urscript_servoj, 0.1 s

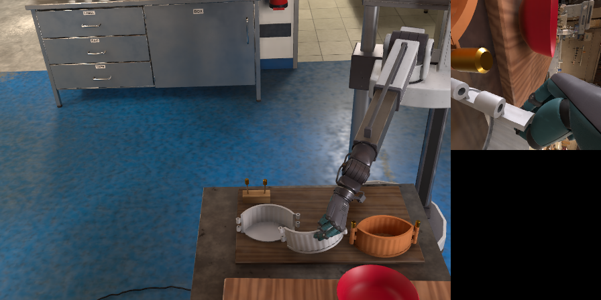R joints 7 81 266 -24 -28 -30, 936 -169 942, 28 -66 -70, 92 39 0, 0, tips 16 38 122, 24 53 121, 5 53 122, -8 28 64, -17 31 56. Torso joints 708. Base. Camera 2151 25 2121, -76 -31 -57, -33 94 -6
servoj([0.1240, 1.4156, 0.266, -0.4234, -0.4845, -0.5309])
rq_move(255)
set_thumb([0.016, 0.038, 0.122])
set_index([0.024, 0.053, 0.121])
set_middle([0.005, 0.053, 0.122])
set_ring([-0.008, 0.028, 0.064])
set_little([-0.017, 0.031, 0.056])
set_torso([0.708])
set_base([0.000, 0.000, 0.0000])

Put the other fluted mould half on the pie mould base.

servoj([0.1539, 1.4415, 0.270, -0.3860, -0.5035, -0.5759])
set_thumb([0.017, 0.059, 0.113])
set_index([0.022, 0.042, 0.117])
set_middle([0.005, 0.046, 0.118])
set_ring([-0.008, 0.028, 0.063])
set_little([-0.016, 0.031, 0.057])
